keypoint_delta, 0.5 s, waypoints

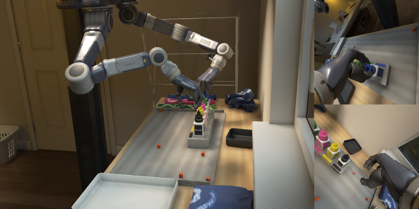R 103 449 1313, 0 100 0, 100 0 4, 37, tips 15 21 124, 24 72 125, 6 73 125, -10 40 66, -21 39 59. L 214 520 1681, 0 100 -1, 88 1 48, 22, tips 15 -27 124, 24 -64 125, 6 -64 125, -10 -43 56, -22 -42 51. Base. Camera 674, -2 32 95, 100 5 0

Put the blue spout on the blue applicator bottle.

R499500499496500500505500500t500500500i500500500m500501500r500500499l500500500 L500501498489499471513500533t503471490i498515495m500513494r500501500l500500500 B500500500
